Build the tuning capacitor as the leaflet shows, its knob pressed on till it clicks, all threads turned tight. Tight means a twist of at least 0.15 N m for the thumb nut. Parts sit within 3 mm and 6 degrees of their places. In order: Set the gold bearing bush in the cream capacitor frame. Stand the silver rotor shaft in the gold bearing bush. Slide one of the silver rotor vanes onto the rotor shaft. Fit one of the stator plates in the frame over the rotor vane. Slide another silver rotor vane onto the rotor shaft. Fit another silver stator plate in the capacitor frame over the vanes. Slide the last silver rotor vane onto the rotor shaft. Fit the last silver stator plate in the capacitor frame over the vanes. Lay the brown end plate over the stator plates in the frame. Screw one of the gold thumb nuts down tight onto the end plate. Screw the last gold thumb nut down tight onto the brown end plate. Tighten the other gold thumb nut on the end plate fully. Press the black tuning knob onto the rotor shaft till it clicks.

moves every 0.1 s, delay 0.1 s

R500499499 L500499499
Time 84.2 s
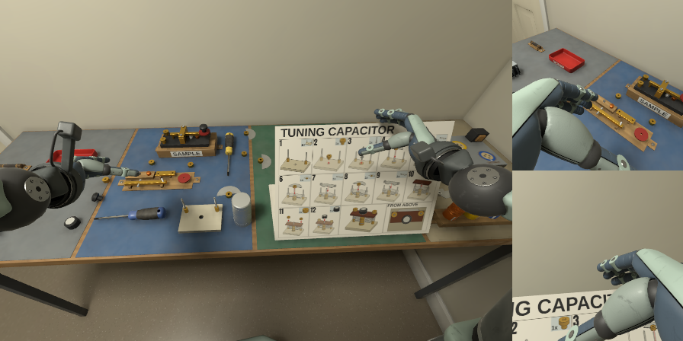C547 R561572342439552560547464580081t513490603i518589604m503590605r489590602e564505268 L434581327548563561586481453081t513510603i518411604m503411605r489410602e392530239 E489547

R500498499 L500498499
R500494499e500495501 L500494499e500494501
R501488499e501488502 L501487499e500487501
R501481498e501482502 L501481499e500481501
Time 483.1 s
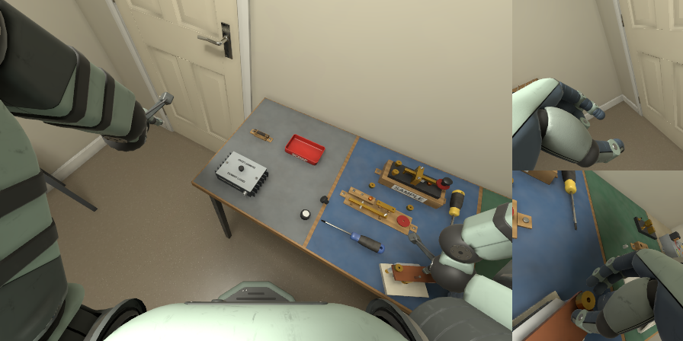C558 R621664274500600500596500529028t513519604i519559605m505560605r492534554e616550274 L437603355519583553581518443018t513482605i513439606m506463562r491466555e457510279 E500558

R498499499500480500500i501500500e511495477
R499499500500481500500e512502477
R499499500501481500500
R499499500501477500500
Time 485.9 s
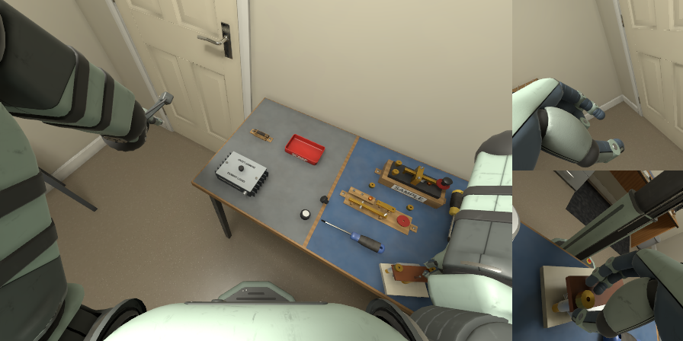C558 R621664274500600500423500437028t513519604i520559605m505560605r492534555e598568297 L437603355519583553581518443018t513482605i513439606m506463562r491466555e457510279 E500558

R498499500
hold
hold
hold
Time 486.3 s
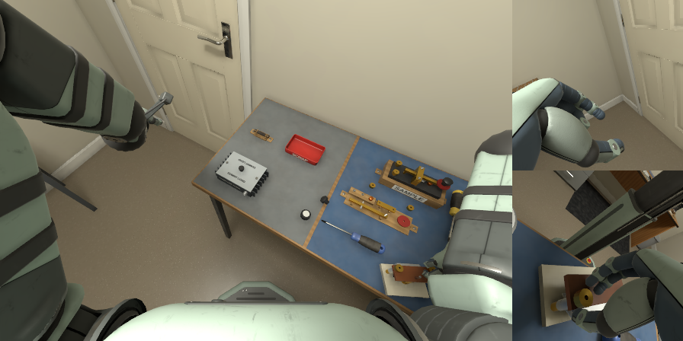C558 R621664274500600500422500437028t513519604i520559605m505560605r492534555e599568297 L437603355519583553581518443018t513482605i513439606m506463562r491466555e457510279 E500558

R500500498t500501500i500499500m500499500
R501501497t500504500i500495500m500495500
Rt500504500
Rt500504500i500495500m500495500
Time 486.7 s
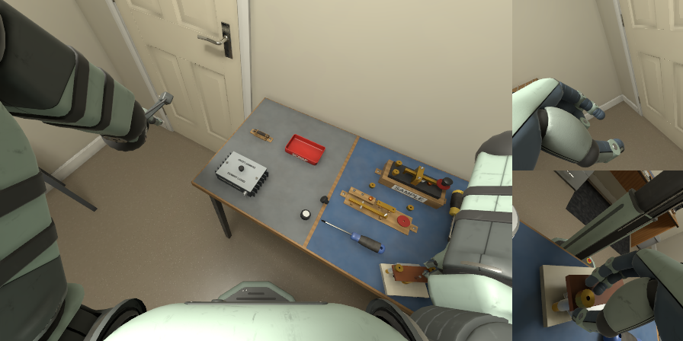C558 R622665273500600500422500437023t513521604i520556605m505557605r492534555e599569296 L437603355519583553581518443018t513482605i513439606m506463562r491466555e457510279 E500558

R499500499t500504500i500495500m500495500
Ri500495500m500495500
Rt500503500i500495500m500500499
Rt499500500i499499500m500499500
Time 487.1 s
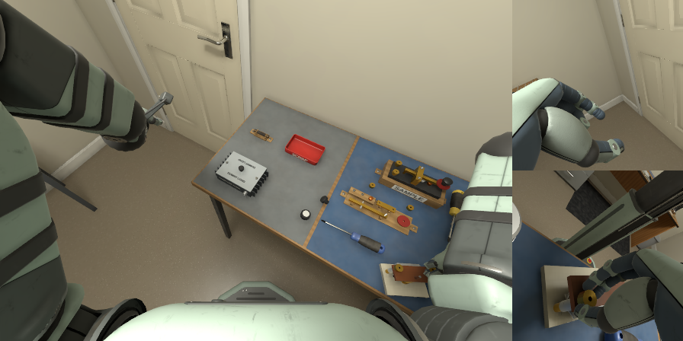C558 R622665273500600500422500437014t513525604i521551606m505553606r492534555e599569296 L437603355519583553581518443018t513482605i513439606m506463562r491466555e457510279 E500558

Rt500506499i499497499m500496499
R499499499500501500500t501510497i499495498m500493498r500500498
R499499499500506500500t501510497
R499499499500514500500t501511497i499494498m500493497r500500498
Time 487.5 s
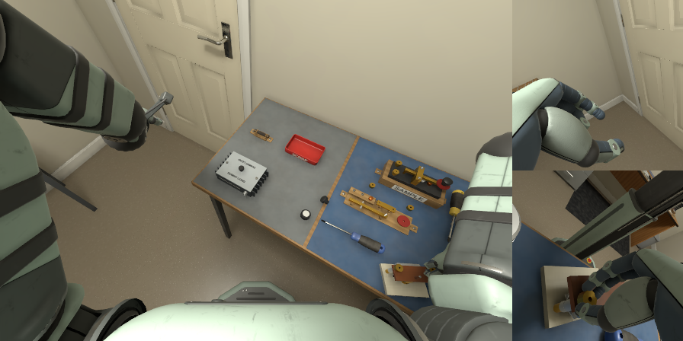C558 R622665273500600500420500439012t513526604i520550605m506552605r492534554e600568296 L437603355519583553581518443018t513482605i513439606m506463562r491466555e457510279 E500558

R499499499500529500500r500500498
R499499499501544500500t501510497r500500498
R499499499501553500500r500500498
R499499499500555500500t501511497m499492497r500500498
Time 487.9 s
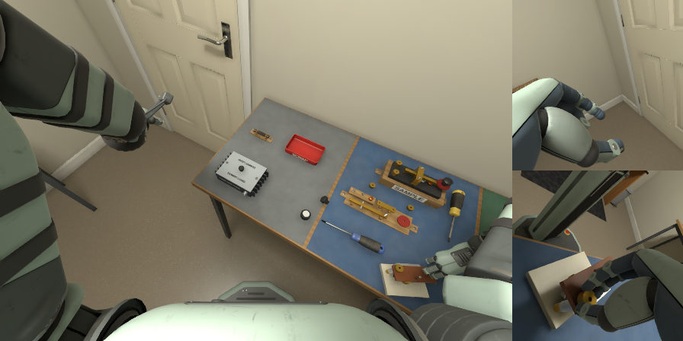C558 R622665273500600500400500490012t513527604i520550605m506553605r492534551e613564282 L437603355519583553581518443018t513482605i513439606m506463562r491466555e457510279 E500558

R499499499500554500500i499494498r500500498
R499499500500554500500t502512496i498493498m499491497r500500498
R499499500501554500500t502514495r500501498
R499499500501554500500t501512496r500501498
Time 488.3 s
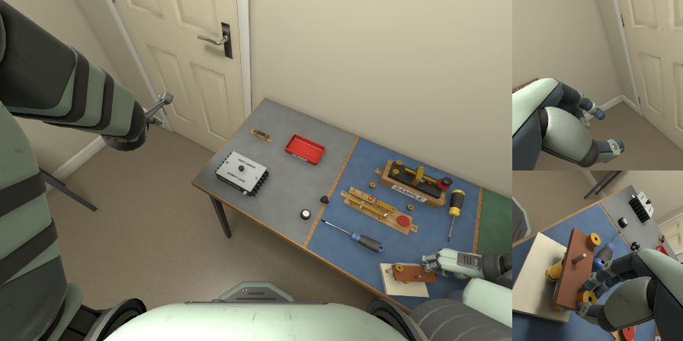C558 R621665274500600500422500563012t513527604i520550605m505552606r492535549e621559269 L437603355519583553581518443018t513482605i513439606m506463562r491466555e457510279 E500558

R499500499501554500500t501510497i499494498m499493497
R499500499500554500500r500501499
R500499499500554500500
R500499499500554500500t501511496e503495489
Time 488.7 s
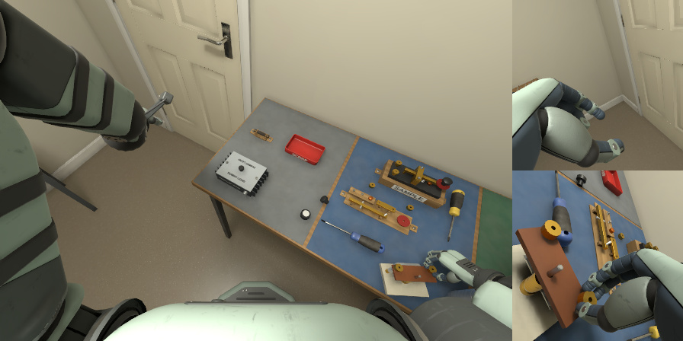C558 R621665274500600500489500599012t513526604i520550605m505552605r492536547e623556263 L437603355519583553581518443018t513482605i513439606m506463562r491466555e457510279 E500558

R500500499500554500500t500511497i499495498
R500500499500552500500m500494498
R500499499500544499500
R500499499500536499500m500493497
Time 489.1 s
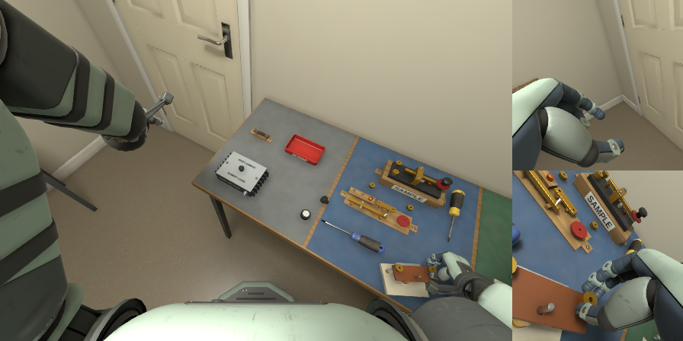C558 R621665274499600500557500582012t512527604i520550605m505552606r492536547e624555261 L437603355519583553581518443018t513482605i513439606m506463562r491466555e457510279 E500558

R500500499500531500500t501510497
R500500498500528500500e492488512
R499500498500524500500t501511496e491489514
R499499498500521500500e489493519
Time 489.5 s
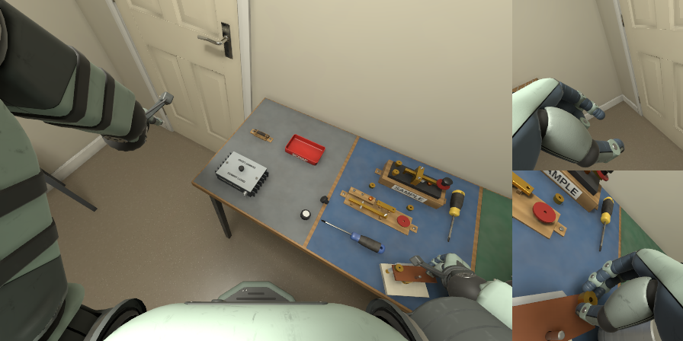C558 R621665274500600500585500553012t512527604i520549605m505552605r492536547e621550266 L437603355519583553581518443018t513482605i513439606m506463562r491466555e457510279 E500558

R500499498500520500500t502513496i499494498m500492497e488500524
R500499498500520500500t502514496i499493498e488506526
R500499498500520500500t502515495m500491496e488511525
R500500498499525500500
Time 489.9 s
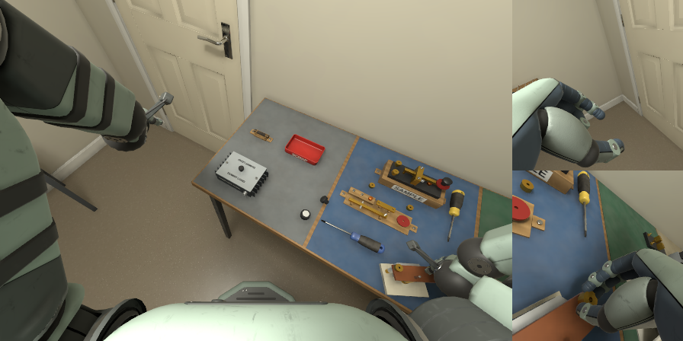C558 R621665274500600501596500528011t512527604i520549605m505552606r492536547e616552275 L437603355519583553581518443018t513482605i513439606m506463562r491466555e457510279 E500558

R500499498499532500500t503515495
R500499498500536500500
R500500498500541500500
R500499498500548500500t502514496i498494498
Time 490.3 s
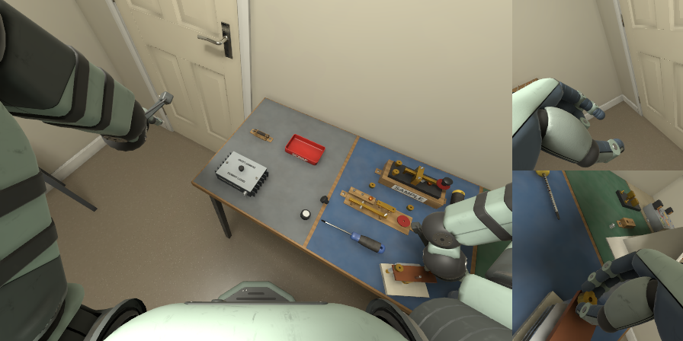C558 R622665274500600500598500480011t513527604i521549605m506552605r492536547e611555283 L437603355519583553581518443018t513482605i513439606m506463562r491466555e457510279 E500558

R499499498500554500500t502511497i498496498m499493497
R499499499500554500500t502510497
R498499499500539501500
R498499499500518501500
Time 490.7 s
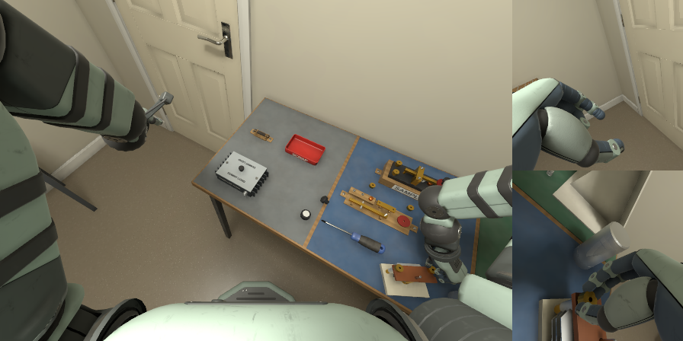C558 R622665274500600500562500422012t513527604i520550605m505552605r492536547e612555282 L437603355519583553581518443018t513482605i513439606m506463562r491466555e457510279 E500558

Rt501510497
R498499499m500493498
Rt500509498i500495499m500494498
Rt500504499i500498499m500497499
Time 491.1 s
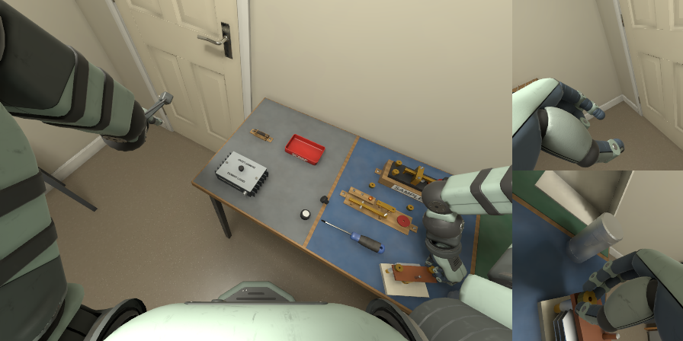C558 R622665274500600500559500419012t513527604i520550605m505552606r492536547e612555281 L437603355519583553581518443018t513482605i513439606m506463562r491466555e457510279 E500558

R499498499500499500500t500499500i499500500m500500499
R499497499500497500500i499501500
R499497499500494500500t500499500m500501500
R498497499500480500500t500499500i500501500e498499502
R499498499500461499500t500498500i500502500m500502500
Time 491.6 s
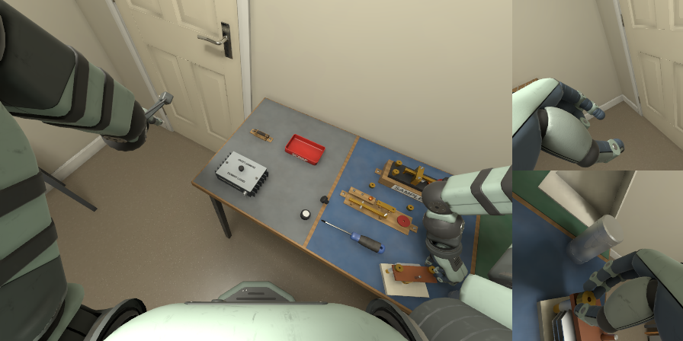C558 R622664274500600500564500423016t513525604i519552606m505554605r492536547e612554282 L437603355519583553581518443018t513482605i513439606m506463562r491466555e457510279 E500558

R499499499500449499500t500495500i500507500m500505500r500499501
R499499499500446500500t500495500m500505500r500499504
R499499499500453500500m500504500r500498505
R499499498501463499500t499498500r500498505
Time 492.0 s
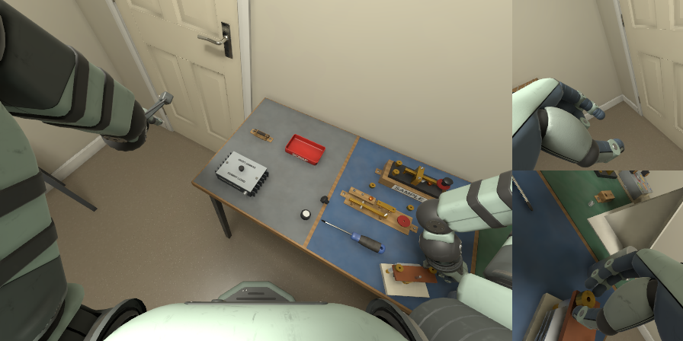C558 R622664274500600499599500483026t513520604i520559606m505558606r492535550e612554282 L437603355519583553581517443018t513482605i513439606m506463562r491466555e458510278 E500558

R499500498501470500500r500499504e510495485
R499500499500472500500r500500503e510489482
R499499500500475500500
R499499499500478500500
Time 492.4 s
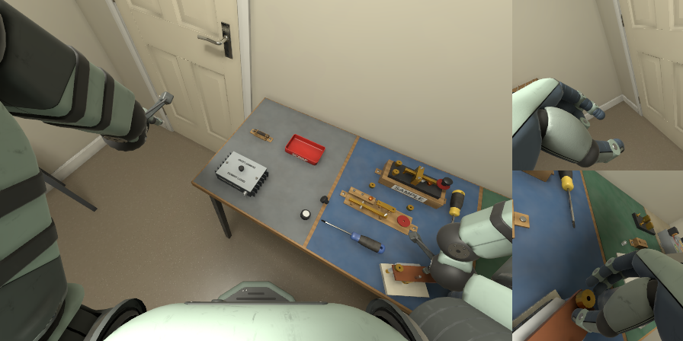C558 R621664274500600500596500526028t512519604i520559606m505560605r492534555e615550275 L437603355519583553581518443018t513482605i513439606m506463562r491466555e457510279 E500558

R499499499500480500500e511493478
R499499500500480500500e512500477
R499499500501480500500
R499499500501478500500
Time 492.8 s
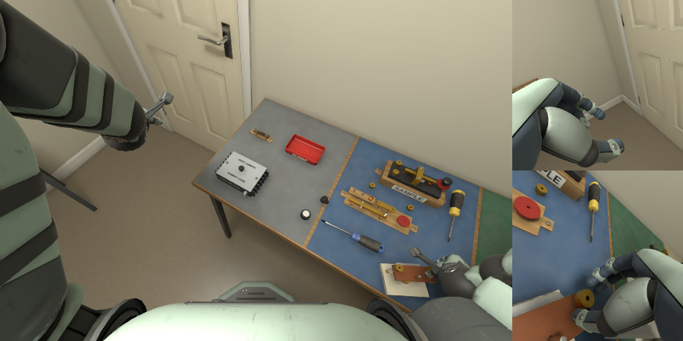C558 R621665273500600499587501549028t512519604i520559606m505560605r492534555e619549268 L437603355519583553581518443018t513482605i513439606m506463562r491466555e457510279 E500558

R499499500500473500500
R499498501501467499500
R498498500501462499500
R499499499501454500500
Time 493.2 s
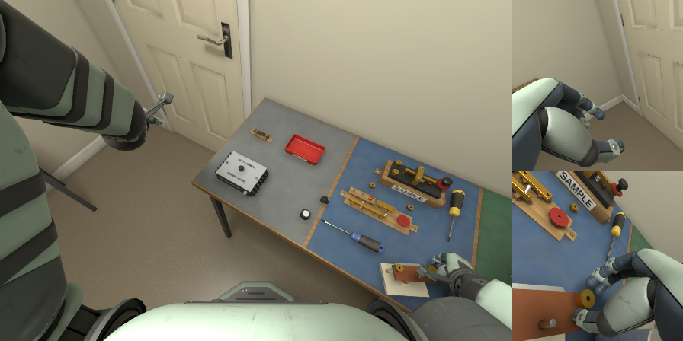C558 R621664274500600499558500582028t512519604i520559606m505560605r492534555e623554262 L437603355519583553581518443018t513482605i513439606m506463562r491466555e457510279 E500558

R499499499500448500500e501503499
R499499499500445500500
R498499499500445500500
R498499499500446500500
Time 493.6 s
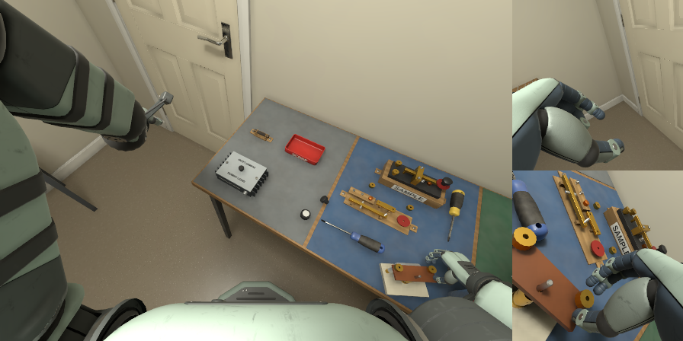C558 R622664274500600500488500599028t512519604i520559606m505560605r492534555e623556264 L437603355519583553581518443018t513482605i513439606m506463562r491466555e457510279 E500558

R498499499500445500500
R499499498500445500500
R499499498500446500500
R499499499499446500500
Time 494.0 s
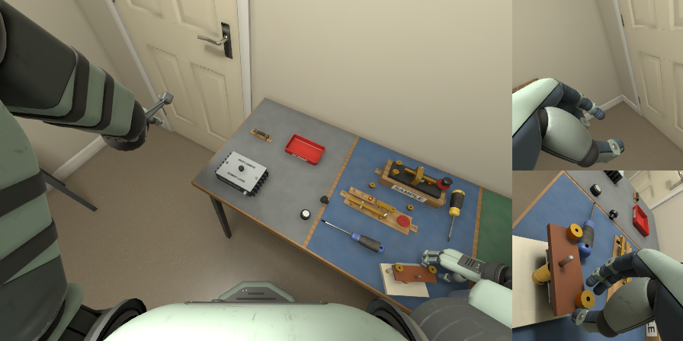C558 R622664273500600501421500561028t512519604i520559606m505560605r492534555e620559270 L437603355519583553581518443018t513482605i513439606m506463562r491466555e457510279 E500558

R499499499499446500500
R499499500499445500500
R499499500500445500500
R499499499500446499500
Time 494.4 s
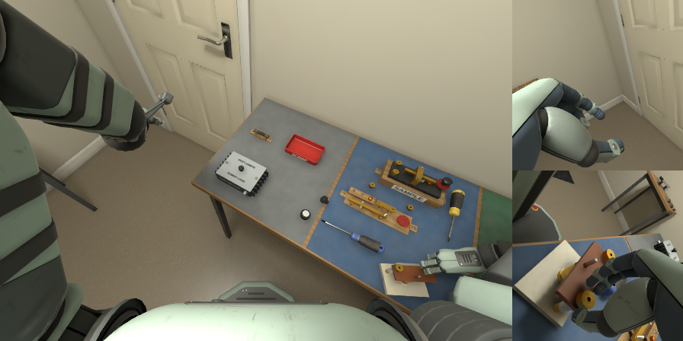C558 R622664273500600500401500488028t512519604i520559606m505560605r492534555e611564285 L437603355519583553581518443018t513482605i513439606m506463562r491466555e457510279 E500558

R499499499500451499500
R498499500500469500500
hold
hold
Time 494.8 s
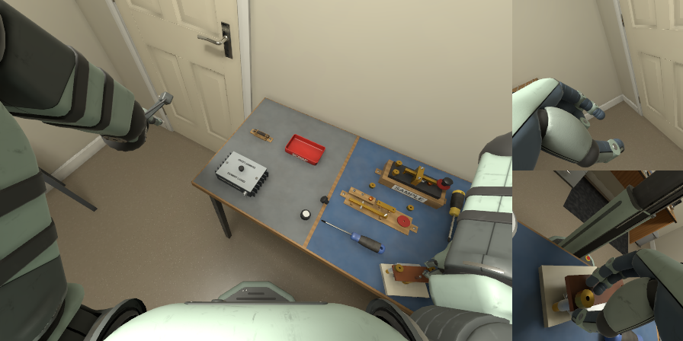C558 R622664273500600500423500436028t512519604i520559606m505560605r492534555e599568296 L437603355519583553581517443018t513482605i513439606m506463562r491466555e458510278 E500558

hold
hold
Rt500501500i500499500m500499500
R498500499t500504500i500495500m500496500
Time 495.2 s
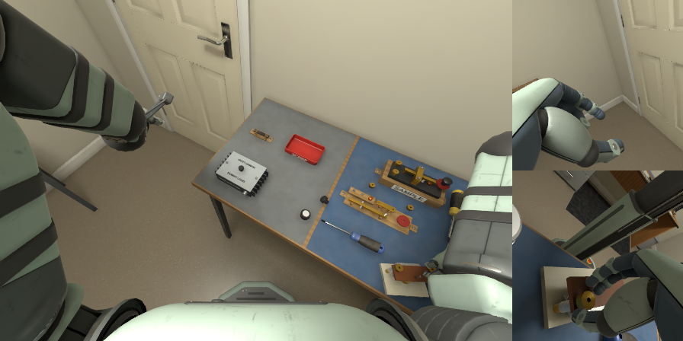C558 R622664273500600500423500437028t512519604i520559606m505560605r492534555e599568297 L437603355519583553581518443018t513482605i513439606m506463562r491466555e457510279 E500558

R499501499t500505500i500494500m500495500
R500501498t500505500i500494500m500495500
R500501498t500504500i500494500m500494500
Rt500504500i500494500m500494500
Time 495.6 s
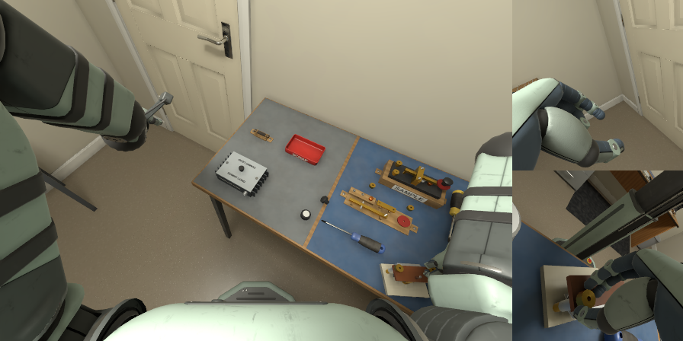C558 R622665273500600500422500437017t513524604i520553606m505554606r492534555e599569296 L437603355519583553581518443018t513482605i513439606m506463562r491466555e457510279 E500558

Rt500504500i500493500m500499500
Rt500502499i500497499m500498499
Rt501508498i499496498m500495498r500500499
Rt501512496i499495497m500493497r500500497
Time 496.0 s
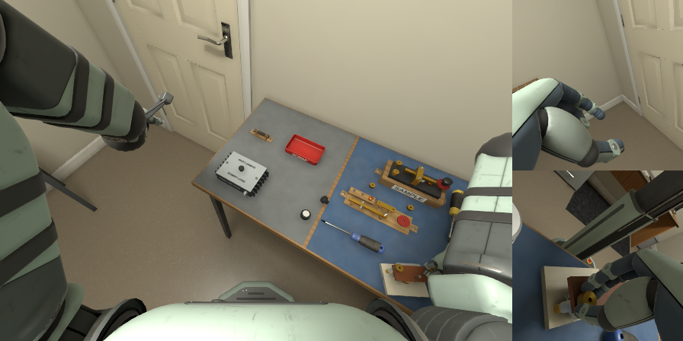C558 R622665273500600500422500437014t513525605i520550606m505552606r492534555e599569296 L437603355519583553581518443018t513482605i513439606m506463562r491466555e457510279 E500558

R499499500500501500500i499494498
R499499500500506500500i499493498m500493497
R499499499500513500500r500500498
R499499499501530500500r500500498
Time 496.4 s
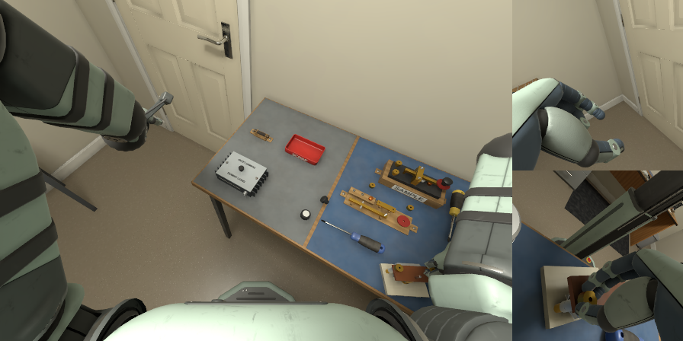C558 R622665273500600500419500441012t513526604i520549606m506552606r492534552e602568294 L437603355519583553581518443018t513482605i513439606m506463562r491466555e457510279 E500558

R499499499501545500500r500500498
R499499498501553500500
R499499498500554500500t501512497m499492497r500500498
R499499499500554500500t502513496
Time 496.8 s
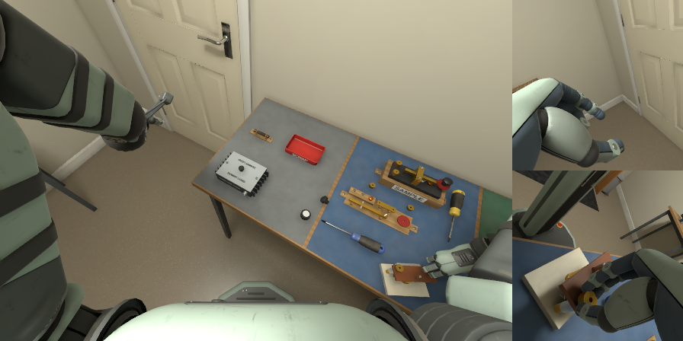C558 R622665273500600501400500500012t512527604i520549606m506552606r492534550e616563278 L437603355519583553581518443018t513482605i513439606m506463562r491466555e457510279 E500558

R499499499500555500500t503514495i498493497m499490496r500501498
R499499499500554500500t503515495i498492497
R499499499500554500500t502512496i499493497m500491496
R500499499501554500500t502511497i499494498m500492497r500501499
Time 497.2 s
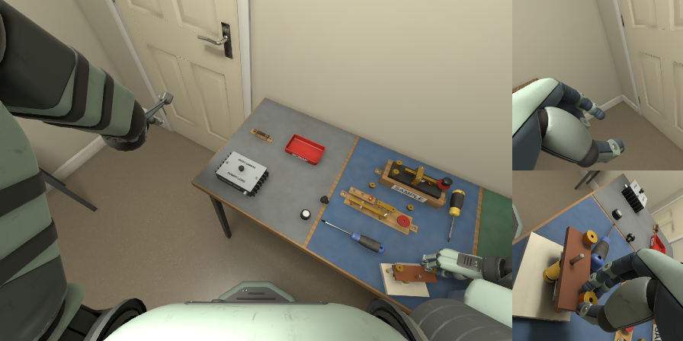C558 R621665273500600500429500570011t513527604i520549605m505552606r492535548e622558267 L437603355519583553581518443018t513482605i513439606m506463562r491466555e457510279 E500558

R500499499501554500500t502510497
R499499499500554500500t502512497i498493498r500501499
R499499499500554500500t502511497i499494498
R499499499500554500500
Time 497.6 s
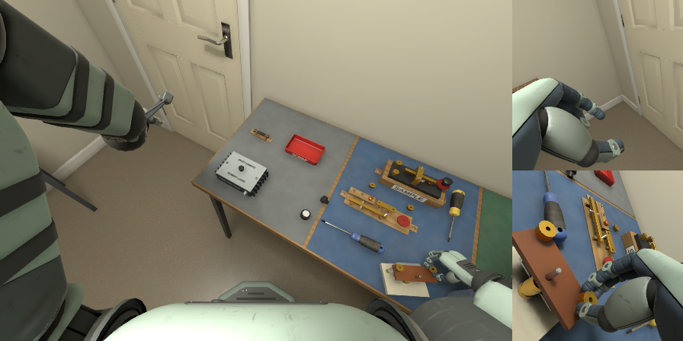C558 R621665274500600500498500600012t513527604i520549606m506552606r492536547e623556262 L437603355519583553581518443018t513482605i513439606m506463562r491466555e457510279 E500558

R499499498500553500500t502513496i499493497m499491496e501495494
R499499498500544499500t502515495i498493497m499490496
R499499499500535499500t503515495i498492497
R499500499500531500500
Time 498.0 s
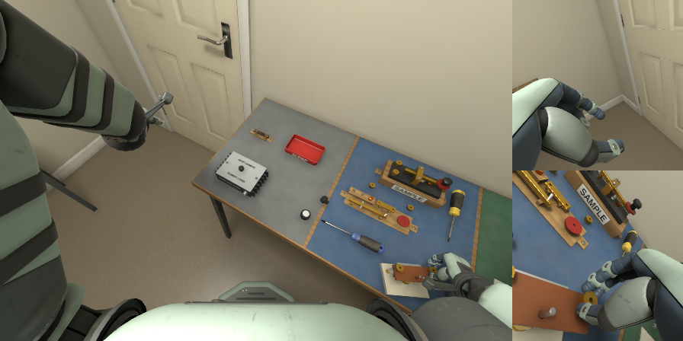C558 R621665273500600500562500578011t512527604i520549605m506552606r492536547e623554261 L437603355519583553581518443018t513482605i513439606m506463562r491466555e457510279 E500558

R499500500500528500500t503513496i499493498m499491496
R499499499500524500500t502511497i499494499m499492497e489488518
R499499499500521500500t503513496i498494498m499491496e488493521
R499500499500519501500t503514495i498493497e488500523
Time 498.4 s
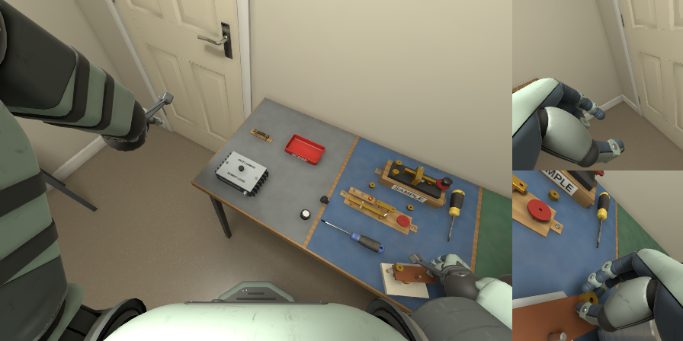C558 R621665274500600500587500549011t513527604i520549606m505552606r492536547e619550268 L437603355519583553581518443018t513482605i513439606m506463562r491466555e457510279 E500558

R499499499500519500500t503515495i498492497m500490496e488505526
R499499499500519500500e489510524
R499499499500524500500
R499499499500530500500
